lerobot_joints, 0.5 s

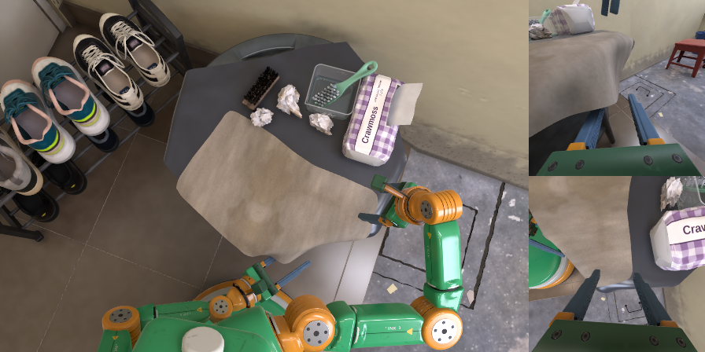R joints 111 122 -87 106 -82 99 -45, 214 -422 512, 28 15 -95, 52 -85 1, 62. L joints 37 -1 -112 91 -37 -28 -101, 181 -242 373, 16 -93 -33, -99 -17 0, 42. Torso joints 330. Camera 165 -143 1475, 20 -9 -98, -42 -91 0
{"right_j1.pos": 111.1, "right_j2.pos": 122.2, "right_j3.pos": -87.4, "right_j4.pos": 106.3, "right_j5.pos": -82.1, "right_j6.pos": 99.5, "right_j7.pos": -44.8, "right_grip.pos": 77, "left_j1.pos": 37.0, "left_j2.pos": -0.7, "left_j3.pos": -111.8, "left_j4.pos": 90.6, "left_j5.pos": -36.6, "left_j6.pos": -27.8, "left_j7.pos": -100.5, "left_grip.pos": 53, "t1.pos": 329.7}

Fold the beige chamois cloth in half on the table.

{"right_j1.pos": 109.8, "right_j2.pos": 122.5, "right_j3.pos": -87.0, "right_j4.pos": 105.8, "right_j5.pos": -81.3, "right_j6.pos": 99.5, "right_j7.pos": -44.5, "right_grip.pos": 77, "left_j1.pos": 37.0, "left_j2.pos": -0.7, "left_j3.pos": -111.8, "left_j4.pos": 90.6, "left_j5.pos": -36.6, "left_j6.pos": -27.9, "left_j7.pos": -100.6, "left_grip.pos": 53, "t1.pos": 329.6}
